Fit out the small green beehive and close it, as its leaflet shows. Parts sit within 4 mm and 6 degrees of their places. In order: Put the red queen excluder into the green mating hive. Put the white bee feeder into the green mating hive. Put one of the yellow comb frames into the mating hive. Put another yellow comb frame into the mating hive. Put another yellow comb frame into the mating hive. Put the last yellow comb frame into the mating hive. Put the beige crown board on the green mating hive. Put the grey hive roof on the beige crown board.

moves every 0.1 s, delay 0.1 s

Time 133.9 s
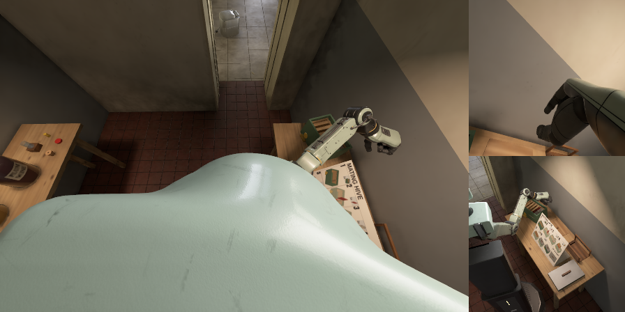C566 R665663328533592480589462474016t519531648i520581650m508552590r487549579e553639289

R510500484500503500500 B498500513
R509499485500503500500 B498500512
R509500486500503500500 B498500512
R509500487500503500500 B499500511
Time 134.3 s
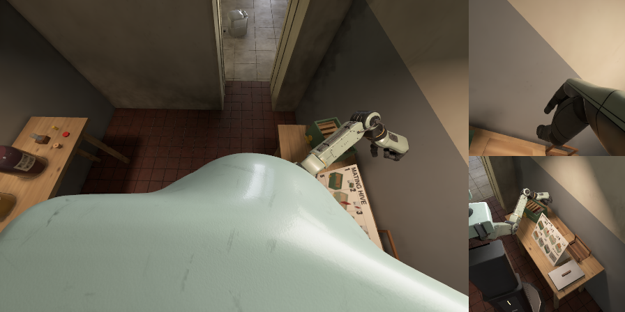C566 R670663321532592479588463469016t519531648i520581650m508552590r487549579e556638288

R508500488 B499500511
R507500488500502499500 B499500510
R506500488500503499500 B499500509
R506499488 B499500508
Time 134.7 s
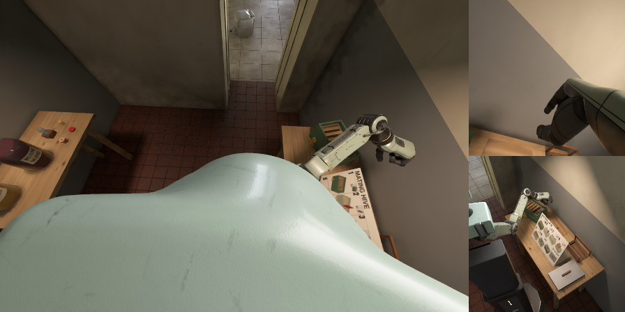C566 R673663316532592478586462466016t519531648i520581650m508552590r487549579e558638286

R506499490500502500500 B498500508
R505500491 B499500508
R505500492499501500500 B499500507
R504500492499502500500 B499500506
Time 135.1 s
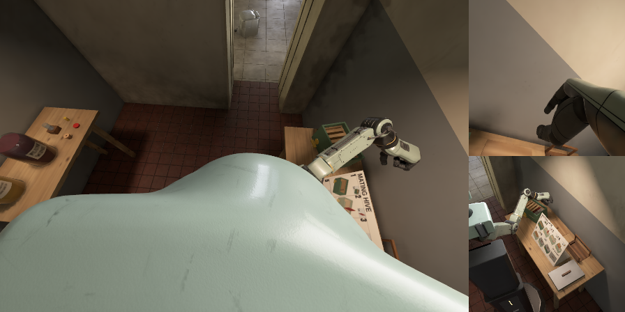C566 R676663311531592477585462464016t519531648i520581650m508552590r487549579e559637285

R504500492500502500500 B499500505
R504499492 B500500504
R503499493500501500500 B500500504
R503500495 B499500504
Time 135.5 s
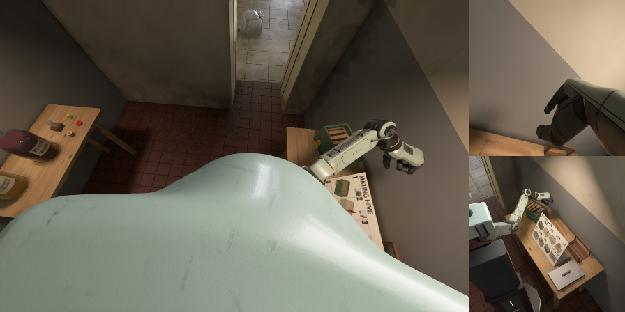C566 R677663308530592476585462462016t519531648i520581650m508552590r487549579e561637284

R502500497
R501499497500501500500 B500500501
R501500496 B500500501
R502500497
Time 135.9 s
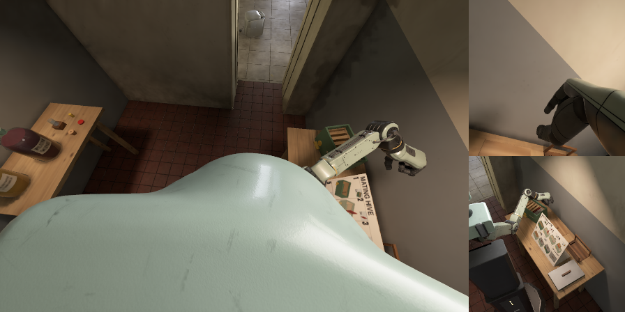C566 R678663306530592476584462461016t519531648i520581650m508552590r487549579e561637284

R502500497
R502500496500501500500 B501500500
R501500496 B502500500
R500500497 B503500500
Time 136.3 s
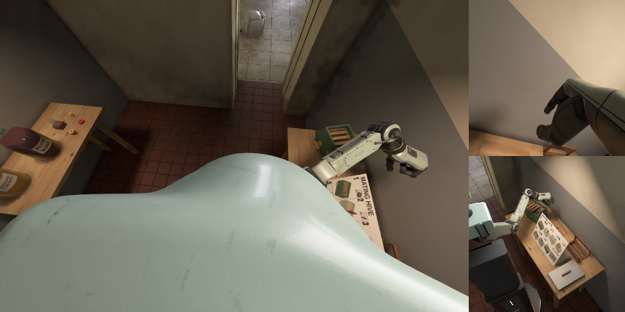C566 R679663305530592475584462460016t519531648i520581650m508552590r487549579e562636283

R499500497 B503500500
R498500496 B504500500
R498500495 B505500499
R499500495 B505500499
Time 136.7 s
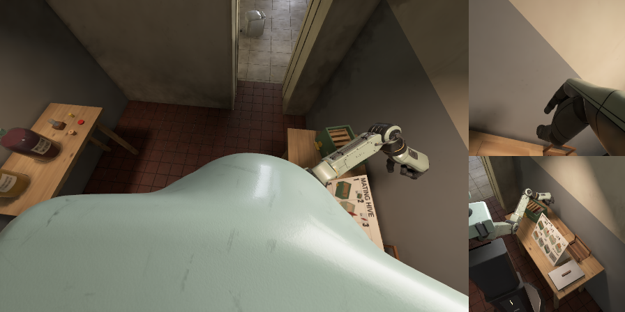C566 R679663303530592475584462460016t519531648i520581650m508552590r487549579e561638282

R499500495 B506500500
R498500494 B507500500
R497500493 B507500500
R498500493 B508500500
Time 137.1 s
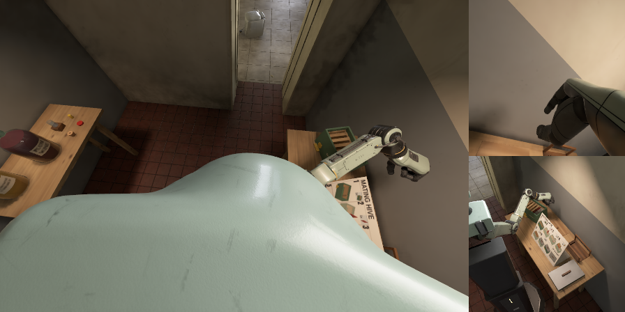C566 R678663300530592475584462460016t519531648i520581650m508552590r487549579e560639281

R498500492 B509500500
R498500491 B509500500
R497500490 B509500500
R497500490 B510500500
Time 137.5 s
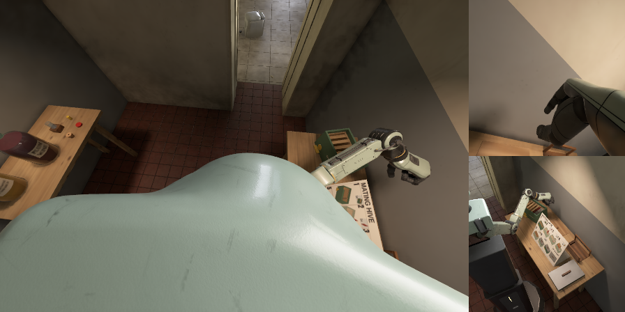C566 R677663296530592475584462460016t519531648i520581650m508552590r487549579e559641278

R497500489 B511500500
R497500489 B512500500
R497500489 B512500500
R497500488 B513500500
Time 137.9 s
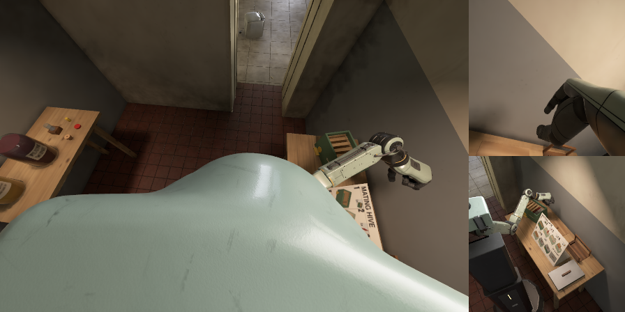C566 R676663292530592475584462460016t519531648i520581650m508552590r487549579e557643276

R497500487 B513500500
R496500487 B514500500
R496500486 B514500500
R497499486 B514500500
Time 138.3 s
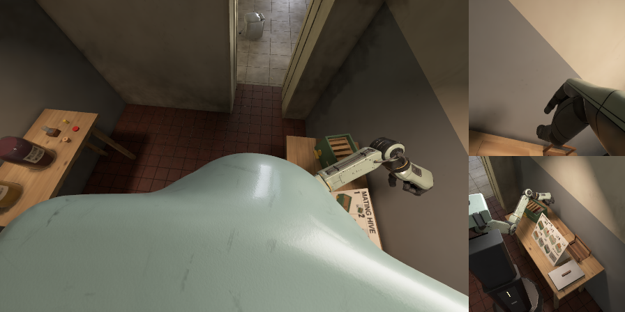C566 R674663286530592475584462460016t519531648i520581650m508552590r487549579e555646273

R497500486 B515500500
R496500486 B515500500
R496500485 B515500499
R496500484 B516500499
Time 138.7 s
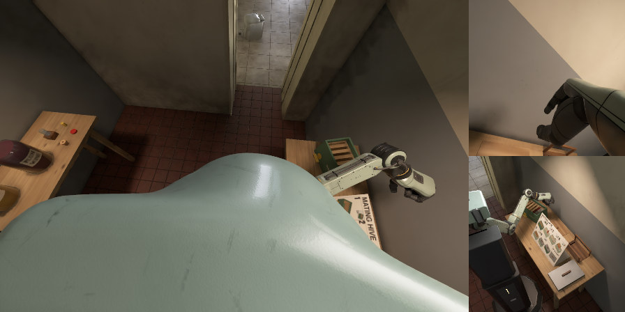C566 R673663279530592476584462460016t519531648i520581650m508552590r487549579e553648269

R495500484 B517500500
R496500485 B516500500
R496500485 B516500500
R496500484 B517500500
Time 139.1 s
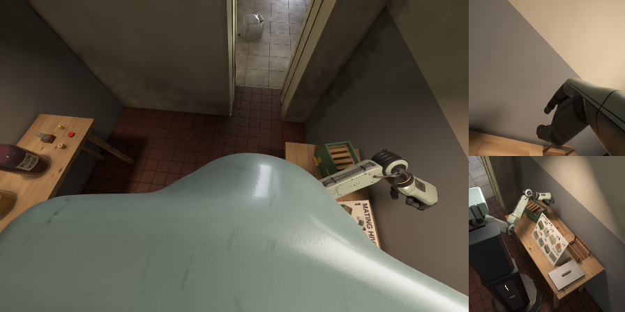C566 R671663272530592475584462460016t519531648i520581650m508552590r487549579e550650266

R496500483 B517500500
R495500484 B517500500
R495500484 B517500500
R496499483 B517500500
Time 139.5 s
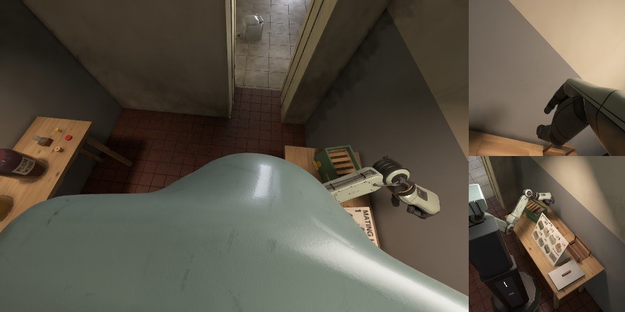C566 R669663265530592476584462460016t519531648i520581650m508552590r487549579e548652263

R496500483 B517500500
R495500483 B518500500
R495500483 B518500500
R496500484 B517500500
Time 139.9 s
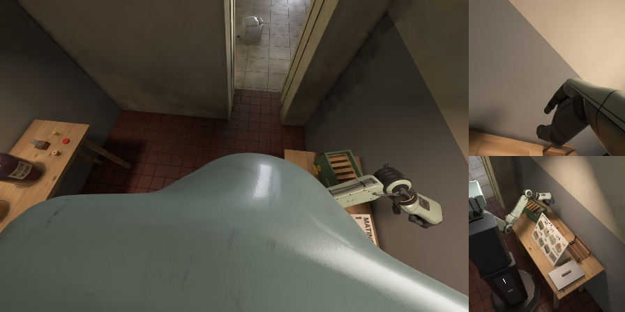C566 R667663258530592475584462460016t519531648i520581650m508552590r487549579e545653260

R496501484 B517500500
R496500483 B517500500
R496499483 B517500500
R496499485 B516500500
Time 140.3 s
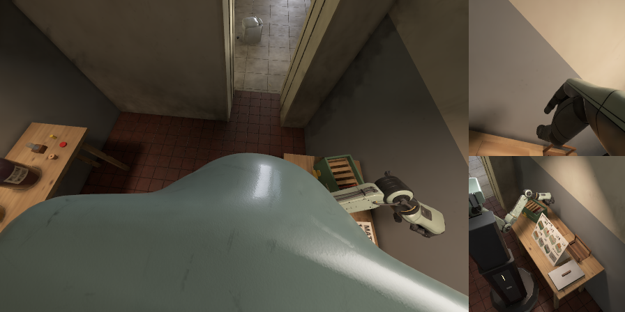C566 R665663250530592475584462460016t519531648i520581650m508552590r487549579e543655257

R496500485 B516500500
R495501484 B516500500
R495500484 B516500500
R496499485 B516500500
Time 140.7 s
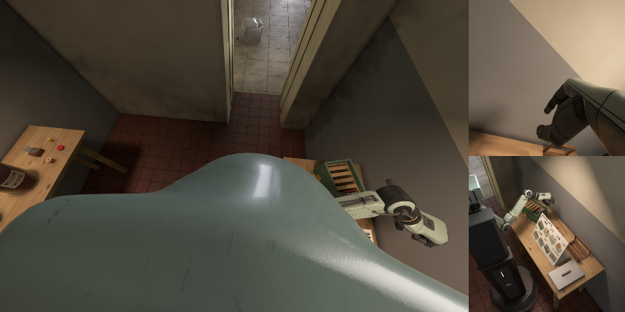C566 R663663243530592475584462460016t519531648i520581650m508552590r487549579e541656254

R496500486 B515500500
R496500486 B515500500
R496500485 B515500500
R497500486 B514500500
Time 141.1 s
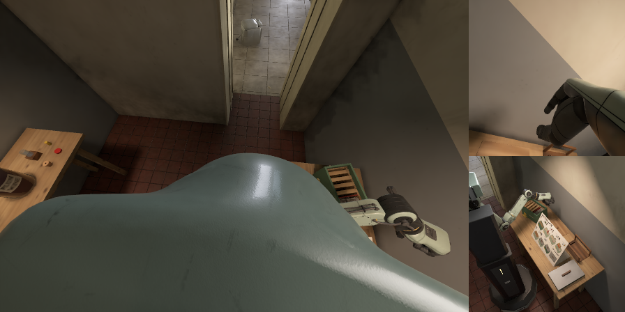C566 R662663237530592475584462460016t519531648i520581650m508552590r487549579e539657252

R497500487 B513500500
R497499487 B513500500
R497500488 B513500500
R497500489 B513500500
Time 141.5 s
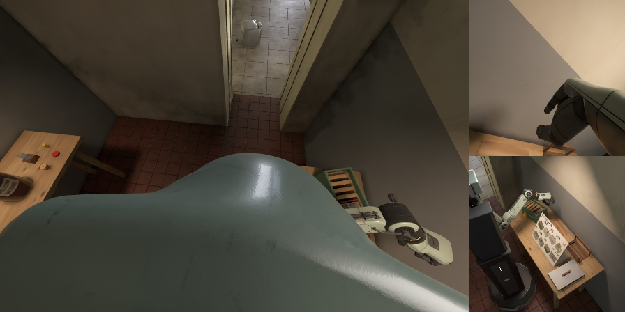C566 R660663231530592475584462460016t519531648i520581650m508552590r487549579e538657250

R496500489 B512500500
R496500489 B511500500
R497500490 B510500500
R498500490 B510500500
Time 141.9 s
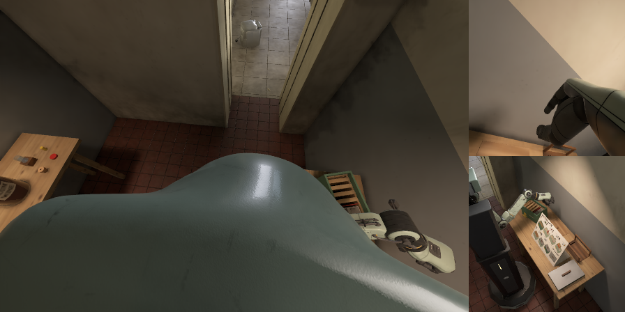C566 R659663226530592475584462460016t519531648i520581650m508552590r487549579e536658248

R498500490 B510500500
R498499492 B509500500
R498499493 B508500500
R498500492 B507500500
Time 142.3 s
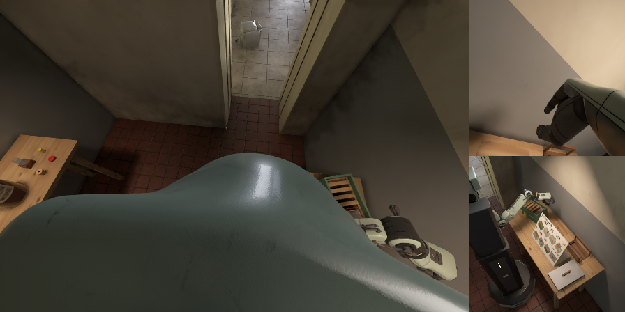C566 R658663222530592475584462460016t519531648i520581650m508552590r487549579e536658247

R498500493 B507500500
R498500494 B506500500
R498500495 B505500500
R499500496 B505500500
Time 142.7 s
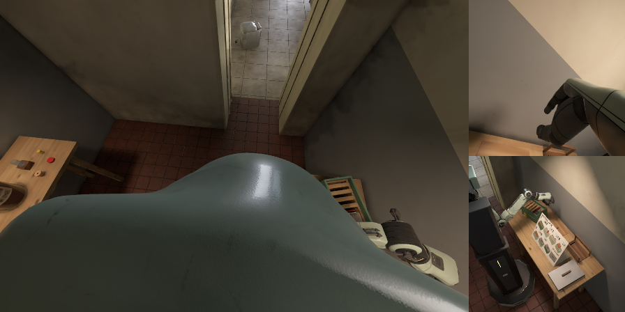C566 R657663219530592475584462460016t519531648i520581650m508552590r487549579e535658246

R499500496 B504500500
R499500497 B503500500
R499500497 B503500500
hold
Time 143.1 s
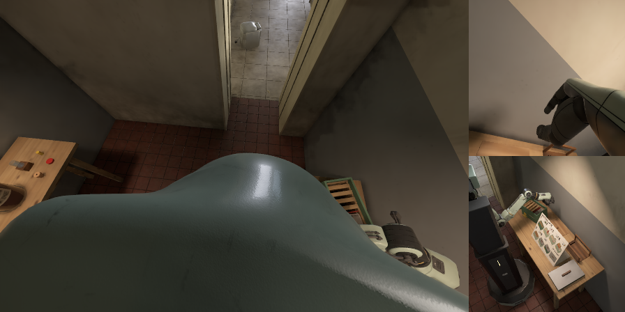C566 R657663218530592475584462460016t519531648i520581650m508552590r487549579e535658245

R499500499
hold
R500500501 B501500499
R500500502500499500500 B501500498
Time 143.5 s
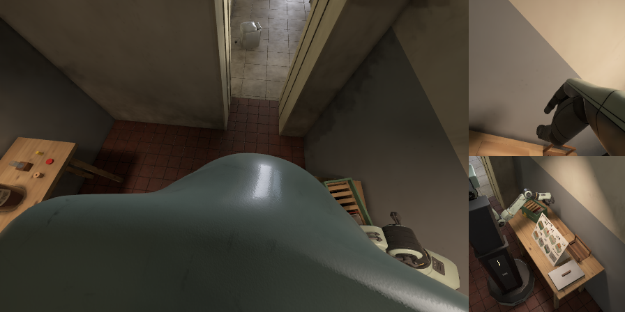C566 R657663218530592475584462460016t519531648i520581650m508552590r487549579e535658245

B500500497
R500500502 B500500496
R500500503 B500500495
R500500504500499500500 B500500494
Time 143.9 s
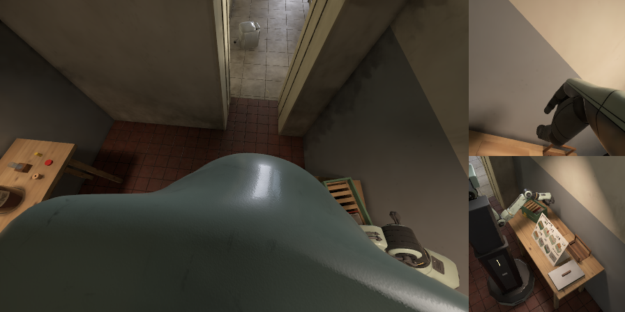C566 R657663218530592476584462461016t519531648i520581650m508552590r487549579e534658245

R500500505 B500500492
R500499507500499500500 B500500491
R500500508500499500500 B500500490
R500500509500498500500 B500500490
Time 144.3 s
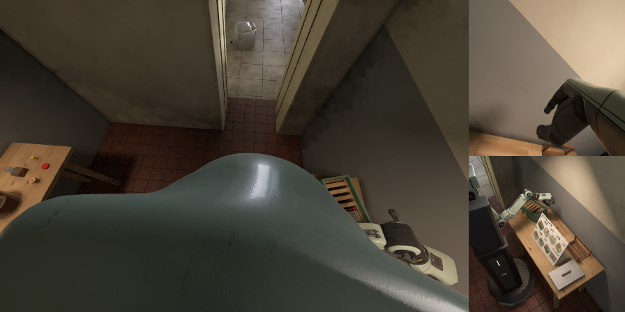C566 R657663221530592476585462462016t519531648i520581650m508552590r487549579e534658246

R500500510500498500500 B500500489
R500500512500498500500 B500500488
R500500513500498500500 B500500486
R500499513501497500500 B500500485
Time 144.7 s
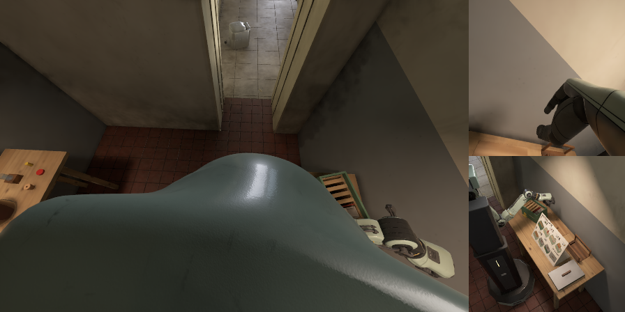C566 R657663226531592477586462465016t519531648i520581650m508552590r487549579e534659247

R500499514501497500500 B500500484
R500500516500497500500 B500500484
R499500517500497500500 B500500483
R499500518500497500500 B500500482
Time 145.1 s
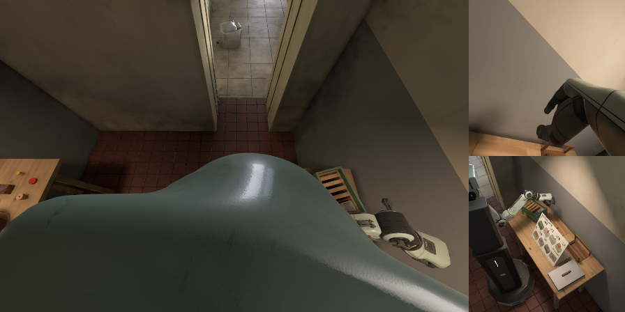C566 R657663233532592478587462469016t519531648i520581650m508552590r487549579e533659248

R499500519500496500500 B500500482
R498500519500496500500 B500500481
R498500520500496500500 B500500480
R498500521500496500500 B500500479
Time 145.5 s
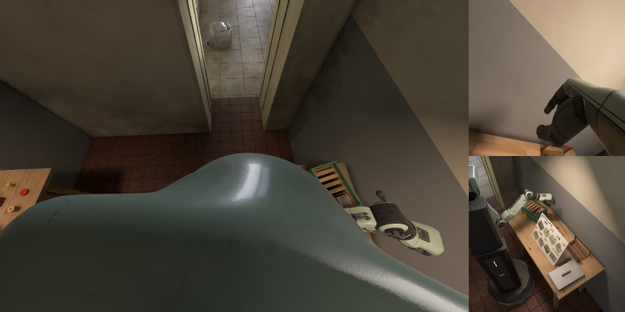C566 R656663241533592480589462474016t519531648i520581650m508552590r487549579e532659250

R498500522501496500500 B500500479
R497500522501496500500 B500500478
R496500523500496500500 B500500477
R496500523500496500500 B500500477
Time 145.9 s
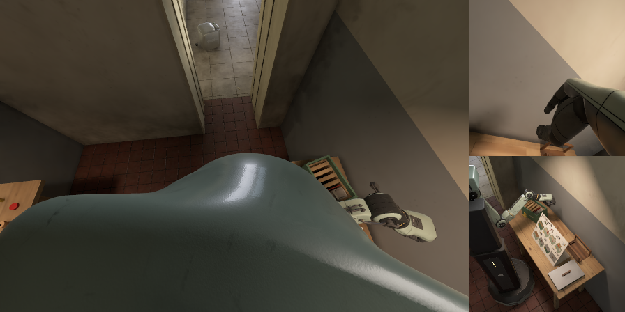C566 R655663251534592482590462479016t519531648i520581650m508552590r487549579e531659252

R495500524500495500500 B500500477
R495500525500495500500 B500500477
R495500525500495500500 B500500476
R494500525501495500500 B500500476
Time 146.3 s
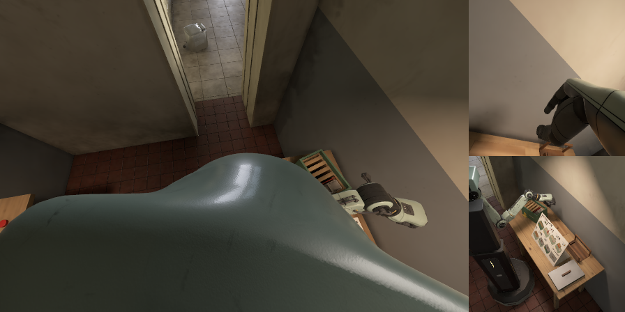C566 R653663262536592484591462485016t519531648i520581650m508552590r487549579e529660254

R493500525501495500500 B500500476
R493499526500495500500 B500500475
R492499526500495500500 B500500475
R492500525500495500500 B500500475
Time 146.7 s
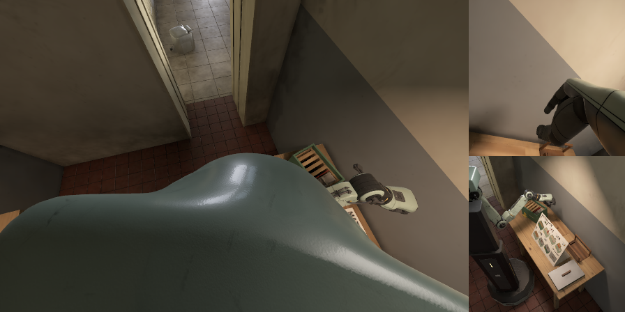C566 R650663274537592487592462492016t519531648i520581650m508552590r487549579e528660255

R491501525501495501500 B500500476
R491501526501495501500 B500500476
R490500525500495500500 B500500475
R489500525500495500500 B500500475
